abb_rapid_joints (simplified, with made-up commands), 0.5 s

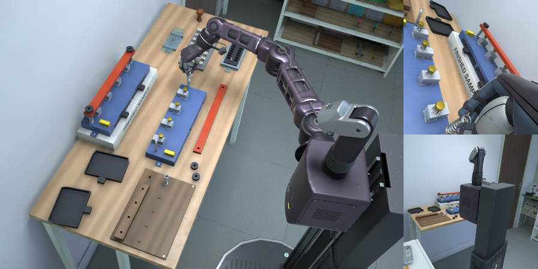R joints 80 74 -82 49 125 -68 -63, 483 -526 123, 2 6 -100, 87 50 5, 6, tips 13 28 105, 20 46 106, 5 47 106, -9 36 47, -18 35 43. Torso joints 704. Base. Camera 381 614 1284, 1 -59 -80, -99 -13 8
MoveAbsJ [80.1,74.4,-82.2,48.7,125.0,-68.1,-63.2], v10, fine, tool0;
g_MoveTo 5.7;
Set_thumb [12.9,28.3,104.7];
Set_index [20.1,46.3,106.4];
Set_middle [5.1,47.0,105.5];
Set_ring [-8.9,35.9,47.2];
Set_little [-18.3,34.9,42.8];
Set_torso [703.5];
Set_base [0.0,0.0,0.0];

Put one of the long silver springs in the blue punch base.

MoveAbsJ [73.1,72.9,-81.3,46.5,129.2,-64.1,-67.9], v80, fine, tool0;
g_MoveTo 0.0;
Set_thumb [15.0,43.2,99.6];
Set_index [18.2,37.3,103.0];
Set_middle [5.2,41.2,102.5];
Set_ring [-9.1,36.1,47.2];
Set_little [-18.0,34.9,42.8];
